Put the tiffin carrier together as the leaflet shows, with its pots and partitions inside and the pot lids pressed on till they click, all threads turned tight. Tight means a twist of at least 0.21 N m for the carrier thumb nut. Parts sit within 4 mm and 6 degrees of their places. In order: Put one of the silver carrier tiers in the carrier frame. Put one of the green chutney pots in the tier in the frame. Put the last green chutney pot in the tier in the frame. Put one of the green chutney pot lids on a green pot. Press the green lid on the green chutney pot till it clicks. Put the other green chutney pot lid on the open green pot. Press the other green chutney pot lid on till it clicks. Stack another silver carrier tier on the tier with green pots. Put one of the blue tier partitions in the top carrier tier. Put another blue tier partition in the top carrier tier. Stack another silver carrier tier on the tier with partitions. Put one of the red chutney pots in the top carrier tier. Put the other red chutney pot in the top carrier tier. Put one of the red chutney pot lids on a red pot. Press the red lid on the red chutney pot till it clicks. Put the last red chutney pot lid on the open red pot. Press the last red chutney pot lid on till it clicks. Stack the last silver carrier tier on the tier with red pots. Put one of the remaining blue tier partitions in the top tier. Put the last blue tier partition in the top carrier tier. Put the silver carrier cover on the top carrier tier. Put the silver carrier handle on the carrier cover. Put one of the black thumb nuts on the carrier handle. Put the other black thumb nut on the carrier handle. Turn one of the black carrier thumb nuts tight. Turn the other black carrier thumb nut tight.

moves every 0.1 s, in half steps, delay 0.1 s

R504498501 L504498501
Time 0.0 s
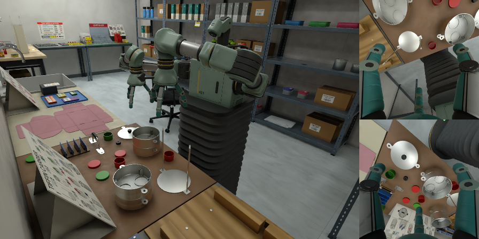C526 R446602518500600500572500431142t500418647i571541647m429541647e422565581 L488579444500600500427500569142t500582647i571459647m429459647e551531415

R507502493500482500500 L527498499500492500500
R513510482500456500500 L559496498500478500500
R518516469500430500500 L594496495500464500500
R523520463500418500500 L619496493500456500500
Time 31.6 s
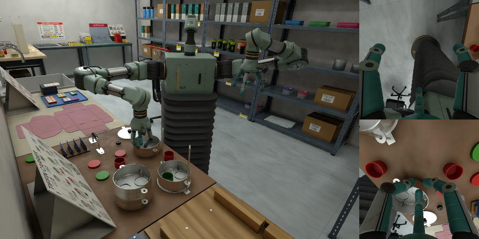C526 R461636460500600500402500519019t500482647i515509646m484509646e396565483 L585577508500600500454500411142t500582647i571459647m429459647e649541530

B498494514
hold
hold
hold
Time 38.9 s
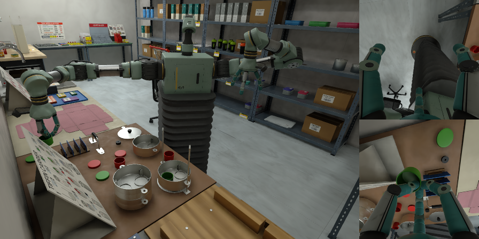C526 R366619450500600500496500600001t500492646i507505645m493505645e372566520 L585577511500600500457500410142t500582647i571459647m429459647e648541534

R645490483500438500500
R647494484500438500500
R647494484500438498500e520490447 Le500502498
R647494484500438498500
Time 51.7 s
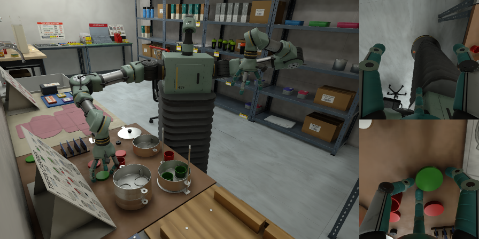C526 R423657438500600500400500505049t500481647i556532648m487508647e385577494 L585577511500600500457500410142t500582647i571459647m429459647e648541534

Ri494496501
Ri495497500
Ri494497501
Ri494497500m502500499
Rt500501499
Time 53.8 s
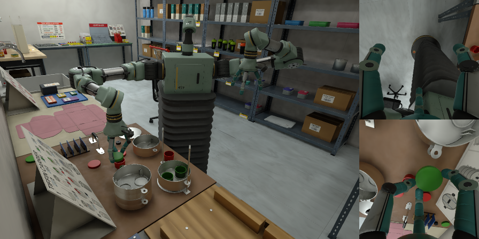C526 R443627437500600499413500451043t500484647i551529648m488507646e391564485 L586577511500600500457500410142t500582647i571459647m429459647e648541534

R618420501500438500500
R618420501500438500500
R616420500500438500500
R616418498502440500500
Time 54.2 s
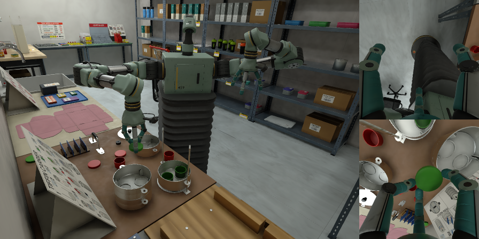C526 R462614437500600499435499424043t500484647i551529648m488507646e403556475 L586577511500600500457500410142t500582647i571459647m429459647e648541534

R616420498500440500500
R618422499500440500500
R620428499500438500500
R620444499500440500500
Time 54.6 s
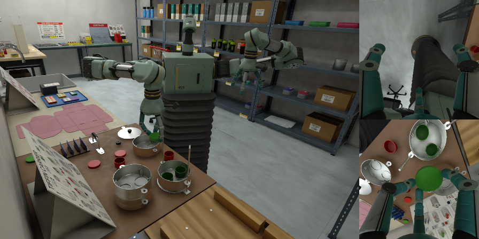C526 R481602436500600500465499406043t500484647i551529648m488507646e418547467 L586577511500600500457500410142t500582647i571459647m429459647e648541534

R599494501500446500500
R573550501500456498500
R538600501500472498500
R516624501
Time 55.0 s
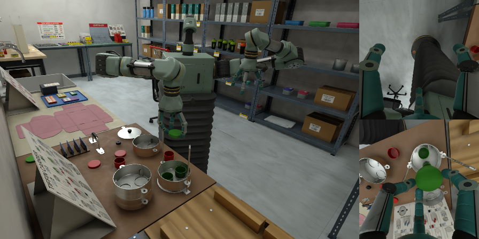C526 R496605436500600500491500400043t500484647i551529648m488507646e430547462 L586577511500600500457500410142t500582647i571459647m429459647e648541534

R502636502
R497636504
R497628504
R498612502
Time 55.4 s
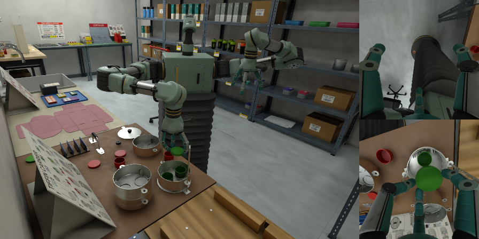C526 R496628436500600500493500400043t500484647i551529648m488507646e430561460 L586577511500600500457500410142t500582647i571459647m429459647e648541534

R498576502
R498540502
hold
hold
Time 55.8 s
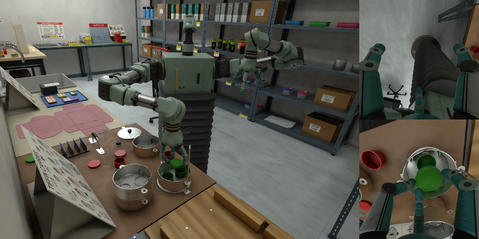C526 R496638436500600500493500400043t500484647i551529648m488507646e431567460 L586577511500600500457500410142t500582647i571459647m429459647e648541534

hold
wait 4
R496498501
hold
hold
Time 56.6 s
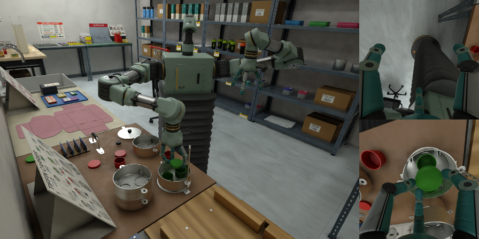C526 R496638436500600500493500400043t500484647i551529648m488507646e430567460 L586577511500600500457500410142t500582647i571459647m429459647e648541534

hold
hold
R509500506508500491500
R517504509518500481500
R522512512521500475500
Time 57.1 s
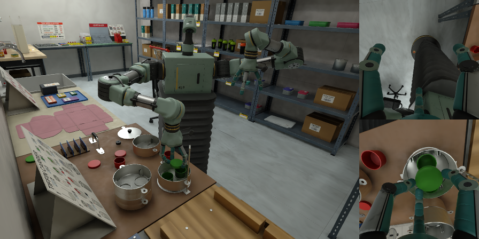C526 R497638436504600503493504400043t500484647i551529648m488507646e430568460 L586577511500600500457500410142t500582647i571459647m429459647e648541534

R519518509521500475500
R511526508
R505530505
R501532504
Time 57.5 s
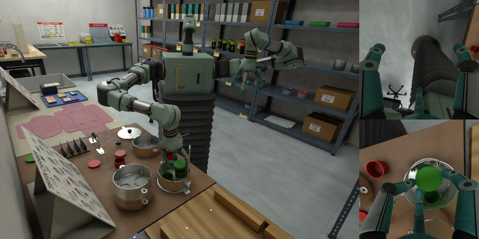C526 R500642438514598512494513401043t500484647i551529648m488507646e429574461 L586577511500600500457500410142t500582647i571459647m429459647e648541534

R502530502500500498500
R501522504
R503512507498500500500
R503504509493500503500e509510497
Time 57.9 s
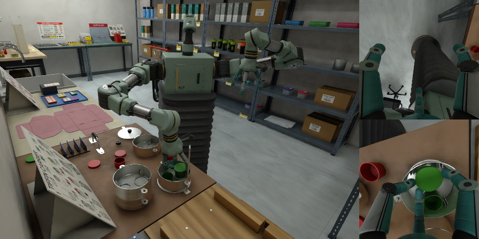C526 R500646438515598513494514401043t500484647i551529648m488507646e429577461 L586577511500600500457500410142t500582647i571459647m429459647e648541534

R503504509488500508500
R501504504486500510500
R500504502488500510500
R498500502491500506500
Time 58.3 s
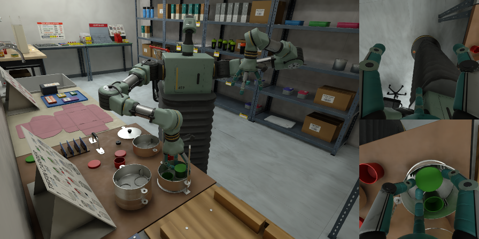C526 R501647438510599506493507400043t500484647i551529648m488507646e430577461 L586577511500600500457500410142t500582647i571459647m429459647e648541534

R498500502
R498498502498500502500
hold
hold
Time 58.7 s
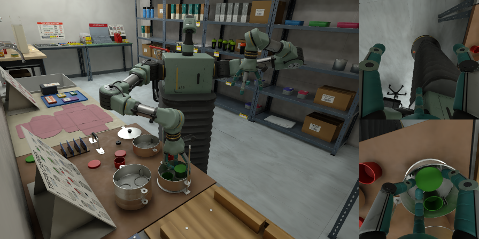C526 R501648438508600504493505400043t500484647i551529648m488507646e430577460 L586577511500600500457500410142t500582647i571459647m429459647e648541534

Rt500496499i504502500m497502500
Ri505503500
Ri506504499
Rt500496500i504502499m497501499
Rt500495501i501500499m497502500
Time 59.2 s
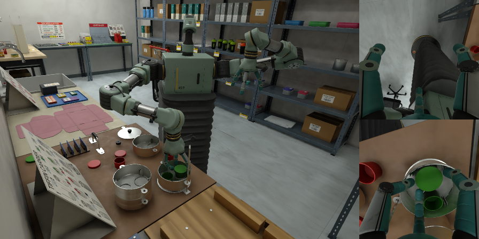C526 R501648438508600504493505400051t500480646i555532648m486509646e431577460 L586577511500600500457500410142t500582647i571459647m429459647e648541534

Rt500494502i499499499m496502500
Rt500493503i498498500
Rt500495502i499499500
Rt500497502
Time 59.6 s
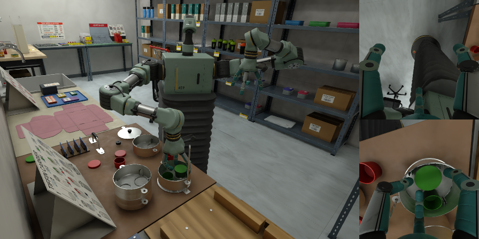C526 R501647438509600504493505400055t500476647i554531647m482511646e430576460 L586577511500600500457500410142t500582647i571459647m429459647e648541534

Rt500500501
Rt500503500
Rt500504499i500501501
Rt500505497
Rt500502498
R498484502t500499500i500500499
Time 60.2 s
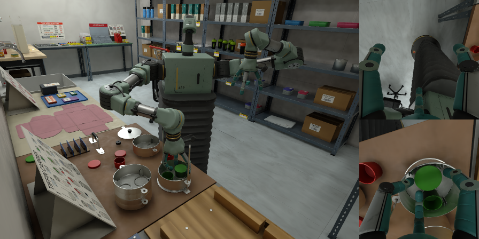C526 R501648438508600504493505400053t500481646i554532648m482511646e431577460 L586577511500600500457500410142t500582647i571459647m429459647e648541534

R498458502m500500501
R500440502
R504438501500500502500
R518454493497500506500i501500500
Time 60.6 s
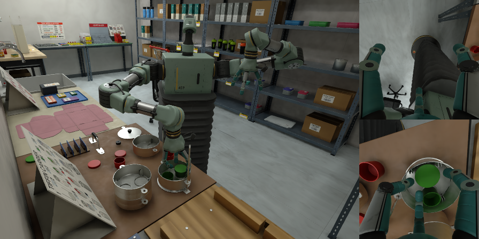C526 R501642438509600504493505400054t500479647i554532647m481511647e430572460 L586577511500600500457500410142t500582647i571459647m429459647e648541534

R540474483494500513500
R549496476491500515500
R544514479494500513500
R524526488
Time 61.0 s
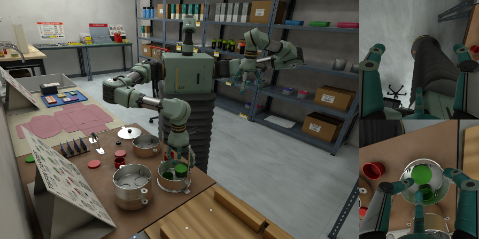C526 R506638435502600501493501400054t500479647i555532647m482511647e440569457 L586577511500600500457500410142t500582647i571459647m429459647e648541534

R509536496497500504500
R500542500
R498548502
R498540502
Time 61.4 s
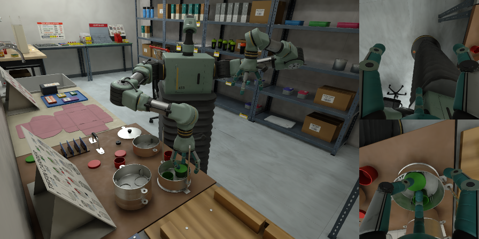C526 R508644434500600500493500400054t500479647i555532647m482511647e443572457 L586577511500600500457500410142t500582647i571459647m429459647e648541534

R498526502
R497524504
R498522502m501499501
Rt500499501m501498501
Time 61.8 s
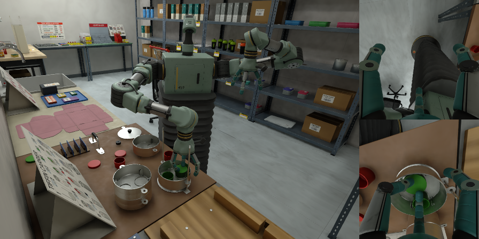C526 R509646434500600499493499400054t500480646i555532647m482511646e444573457 L586577512500600500457500410142t500582647i571459647m429459647e648541534

Rm501497502
Rt500498502
Rt500498502m500498502
hold
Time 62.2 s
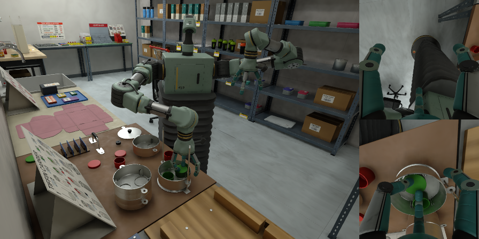C526 R509646434499600500493500400053t500479647i555532647m483509647e444573457 L586577512500600500457500410142t500582647i571459647m429459647e648541534

hold
hold
hold
hold
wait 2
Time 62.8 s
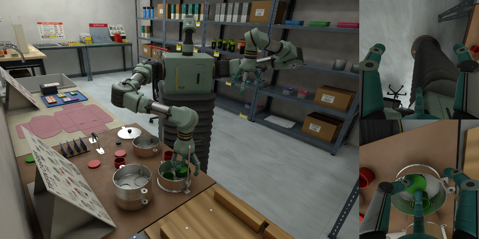C526 R509646434500600500493500400052t500479647i555532647m484508647e444573457 L586577512500600500457500410142t500582647i571459647m429459647e648541534

hold
hold
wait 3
Rt500499500m495506500
Rm493509500
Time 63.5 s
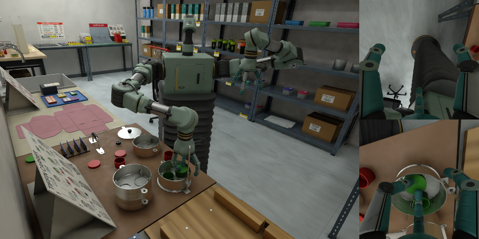C526 R509646434500600500493500400051t500480646i555532647m484508646e444573457 L586577512500600500457500410142t500582647i571459647m429459647e648541534

Rt500498500m493510500
Rt500496502m490511502
Rt500494504m490509504
Rt500492505m494504504
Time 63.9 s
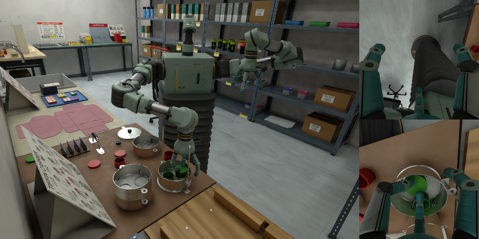C526 R509646434500600500493500400055t500481645i555532647m481514644e444573457 L586577512500600500457500410142t500582647i571459647m429459647e648541534

Rt500497503m502495503
Rt500496503m505491502
Rm504490501
Rm505489501
